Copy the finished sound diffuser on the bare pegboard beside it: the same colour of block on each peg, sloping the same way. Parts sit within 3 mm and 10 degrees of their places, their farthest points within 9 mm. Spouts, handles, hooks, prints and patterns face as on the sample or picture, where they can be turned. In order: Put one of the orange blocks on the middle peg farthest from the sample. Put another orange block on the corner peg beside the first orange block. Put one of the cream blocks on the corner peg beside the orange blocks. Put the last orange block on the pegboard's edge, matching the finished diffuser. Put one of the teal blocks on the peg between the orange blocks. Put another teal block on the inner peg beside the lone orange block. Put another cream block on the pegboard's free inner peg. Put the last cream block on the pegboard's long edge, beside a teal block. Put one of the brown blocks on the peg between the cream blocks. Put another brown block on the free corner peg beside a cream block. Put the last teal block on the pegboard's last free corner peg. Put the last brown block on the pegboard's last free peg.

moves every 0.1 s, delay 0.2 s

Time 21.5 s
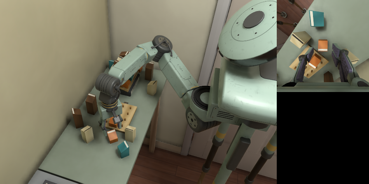C543 R480711416500600500408500460057e532660489

R500522500500501501460
R500519500500501500460
R500512500500501500460
R500505500500500500460
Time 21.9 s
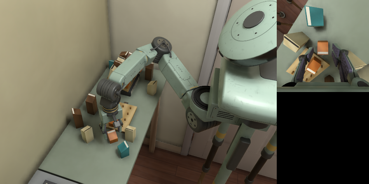C543 R480718416500600500408500461053e531663490

R500501500500500500460
R500500500500500500462
hold
hold
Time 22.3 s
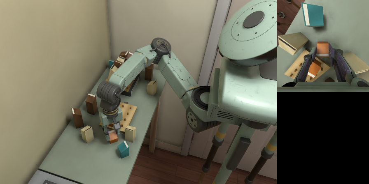C543 R480720416500600500408500462036e531664490

hold
R500498500
R500495500
R501487502500497500500
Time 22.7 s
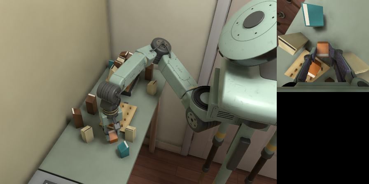C543 R480719416500600500408500462036e531663490

R503480505500493500500
R507474510500484500500
R511471517500475500500
R515474523500466500500
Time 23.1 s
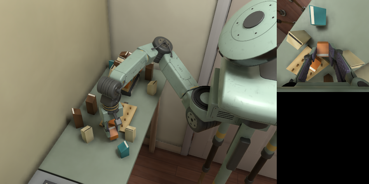C543 R482710419499600500416499446036e534662491

R516481525501462499500e525499511
R515490524501463499500e526498510
R513496520501468499500e526494508
R508500513500479500500e518497505
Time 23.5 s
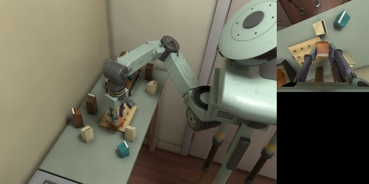C543 R488703429500600500453500412036e544663496

R505500507500489500500e511498503
R502500502500496500500
hold
hold
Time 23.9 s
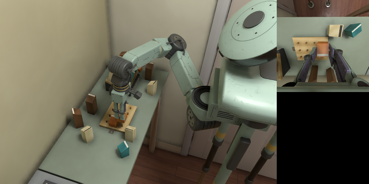C543 R490703431500600500467500406036e549663497

R500507500501500500500
R500514500501500501500
R499519500
R498521501
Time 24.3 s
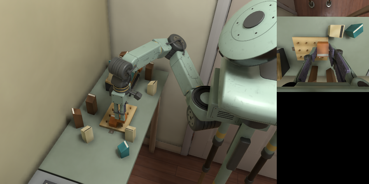C543 R490706431499600501467500405036e549664497

R499520500
R500518500
R500516500
R500516500
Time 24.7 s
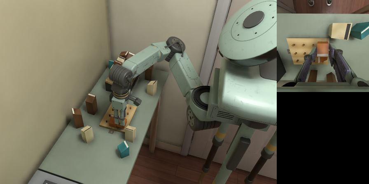C543 R490714431499600501467500406036e549668498

R500517500
R500514500
R500509500
R500504500
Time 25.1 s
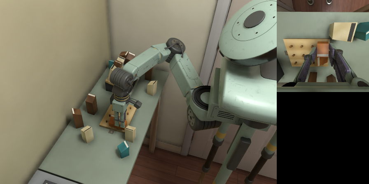C543 R490716431498600501467500405036e549669499

R500500500
R500497500
hold
hold
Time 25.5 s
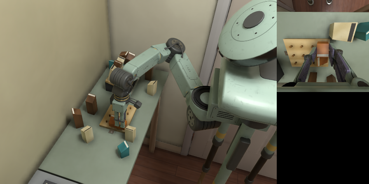C543 R490716431498600501467500405036e549669499

R500498500500500500510
R500500500
hold
hold
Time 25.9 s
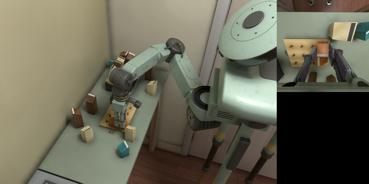C543 R490716431499600501467500405042e549669499

hold
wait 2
R500495500
R501488500
R502475498
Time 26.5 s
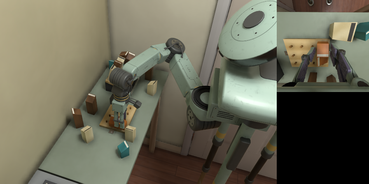C543 R490715431499600501467500406046e549669499

R504466493500501500510
R510466484
R516474477500501499500
R519486473500502499500e494481491
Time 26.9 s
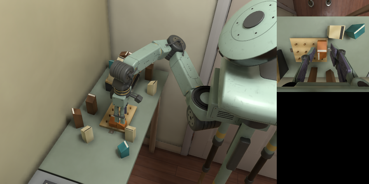C543 R493702427498600501466500406053e548662497

R519495473500502499500e494484492
R514500480e496490495
R507500490499501499500
R502500496
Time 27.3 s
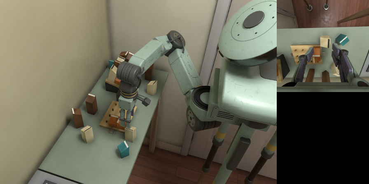C543 R499700417499600501464501407056e546655493

hold
R500501500
hold
hold
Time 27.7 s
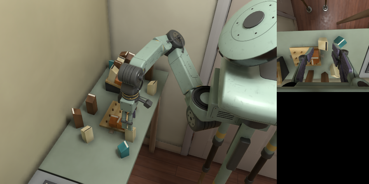C543 R500700417500600500464500407056e545655493

R500500500
R500501500
R500503500
R500510500500499500500
R500519500
R500525500
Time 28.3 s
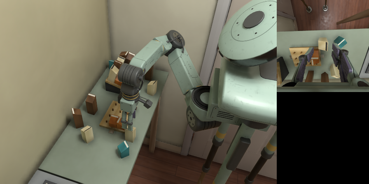C543 R500701417500600500464500407056e545656493

R500527500
R500521500500500500460
R500513500500500500460
R500506500500500500460
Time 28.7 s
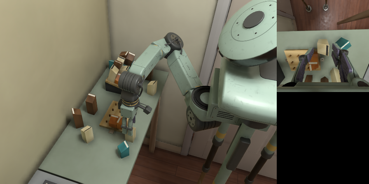C543 R500712417500600500465500406056e544661495

R500502500500500500460
R500500500500500500460
R500500500500500500463
hold
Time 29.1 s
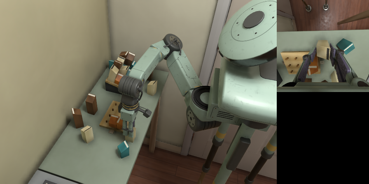C543 R500713417500600500465500406037e544661495

hold
hold
R500495500
R499488501500502500500
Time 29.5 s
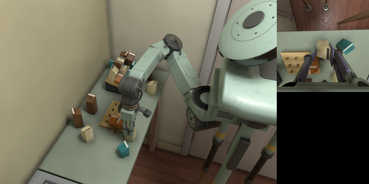C543 R500713417500600500465500406036e544661495

R495475503500507500500
R491463506500514500500e509476494
R485461511500524500500
R479466515500533500500
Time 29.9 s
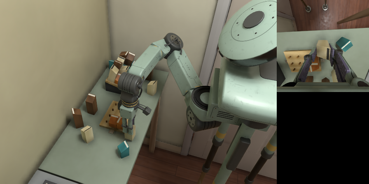C543 R498706418500600500458500409036e546656494

R475479518500538500500e501491496
R474492519500539500500e496500499
R473499519500541501500e492506500
R473501519501541501500e496499498
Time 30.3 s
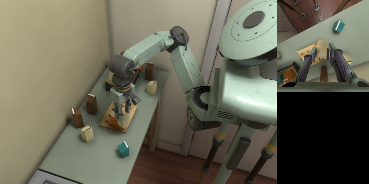C543 R488694425501600500416500445036e547650491

R474503519501540501500e496498497
R475505518500539500500e493503499
R477506516500535501500e493503499
R481506513500529501500
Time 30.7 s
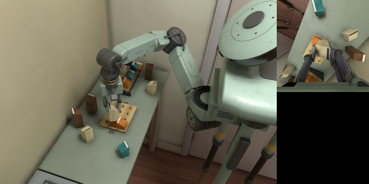C543 R477695434500600500400500501036e545651491

R488503509500519501500e497499498
R494501504500510500500e496504500
R498500502500504500500e497504501
R499500500
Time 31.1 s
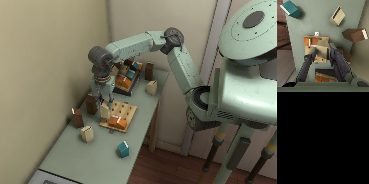C543 R471697438500600500405500532036e543652490

hold
hold
R500508500
R500515500
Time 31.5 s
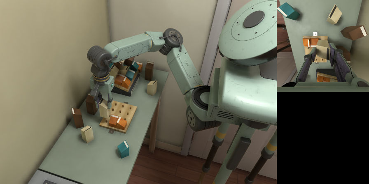C543 R471697438500600500406500533036e543652491

R501520501
R501521500
R501520500
R500518500
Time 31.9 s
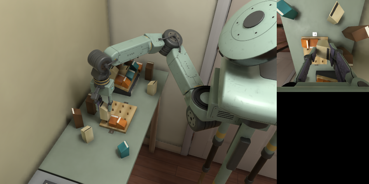C543 R471704438500600500406500533036e543655492

R500516500
R500517500
R500517500
R500514500
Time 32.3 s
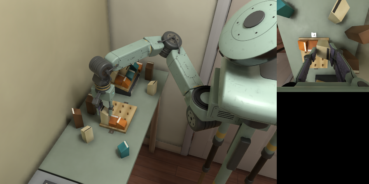C543 R471709438500600500405500533036e542658493

R500510500
R500505500
R500500500
R500497500
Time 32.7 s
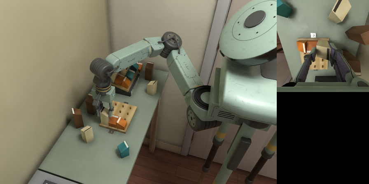C543 R471710438499600500405499533036e543658493

hold
hold
R500498500500500500510
R500500500
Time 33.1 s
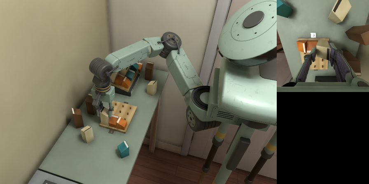C543 R471710438500600500405500533036e542658493

hold
hold
hold
hold
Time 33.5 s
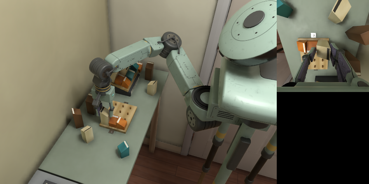C543 R471710438500600500405500533046e542658493

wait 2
R500495500
R500489501
R501475503500501500500
R503463507500503500500
R506454515500507500500
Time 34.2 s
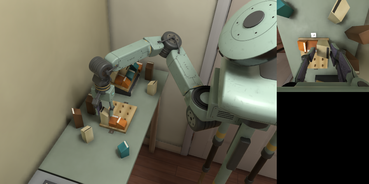C543 R471705438500600500406500533046e543656492

R509452523500511500500
R512452533500516500500
R515456541500520500500
R518469549500523499500
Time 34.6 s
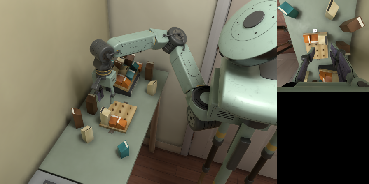C543 R474688445499600500410499544046e551648491

R520483554500525499500
R521494556500526500500e531508509
R522498558501527500500e528514510
R521500558501527499500
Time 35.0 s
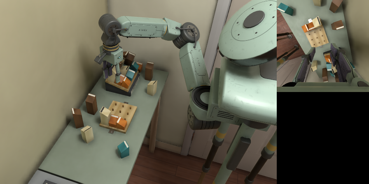C543 R482676466499600499430500572046e565646493

R521501557500527499500e524508505
R521501557500527500500e522508504
R521501558501527500500e520505502
R521500557501527499500e515506502
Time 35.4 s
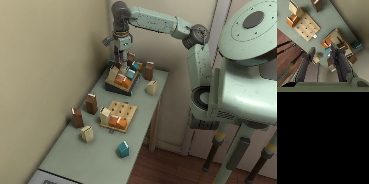C543 R492676491500600499464501593046e576650496

R521500558501527499500e511505502
R520501556501526500500
R519502553501525500500
R518505548501523500500
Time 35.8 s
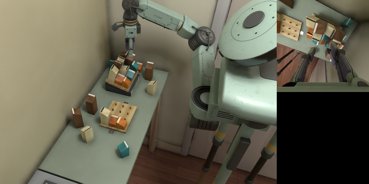C543 R501676515500600499503501600046e581652496

R515511542501520500500
R511525532501515500500e506506502
R507538524501511500500e509512504
R504546514501506500500
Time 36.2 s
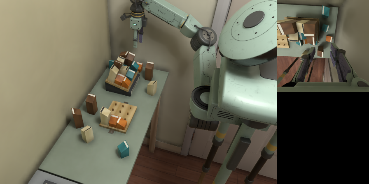C543 R508679534499600500534501594046e583654497

R502549507501503500500
R501548503
R500542501500500500500
R499530500
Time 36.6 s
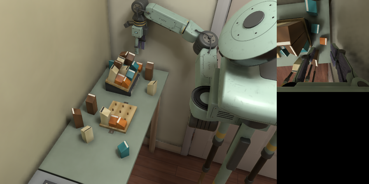C543 R510701540500600500542500591046e588662499

R500517499
R500507499
hold
hold
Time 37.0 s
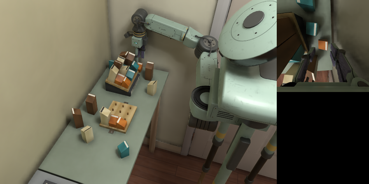C543 R510710540500600500542500591046e589667500

R500502500
R500505500500499500500
R500513500
R500520500500499500500
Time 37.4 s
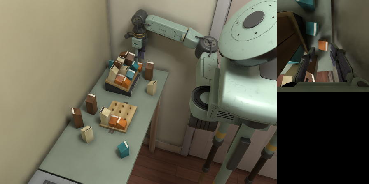C543 R510711540500600500542500591046e590667500

R500524500
R500523500
R500515500
R500508500
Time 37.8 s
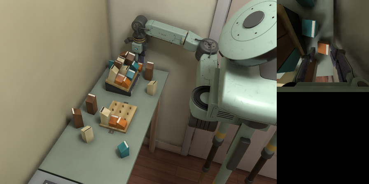C543 R510720540500600500541500591046e591672501

R500503500
hold
hold
R500500500500500500460
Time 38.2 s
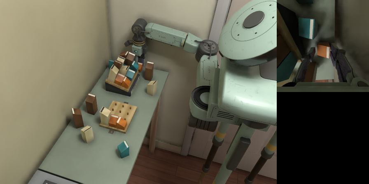C543 R510722540500600500541500591046e591673501

R500500500500500500460
R500500500500500500460
R500500500500500500460
R500500500500500500463
hold
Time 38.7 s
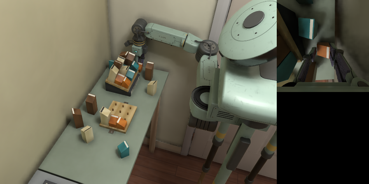C543 R510722540500600500541500591037e591673501

hold
hold
hold
hold
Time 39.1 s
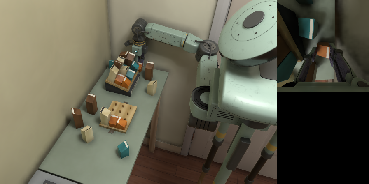C543 R510722540500600500541500591036e591673501

R500495500
R500488500
R500475500
R500463500
R500453500
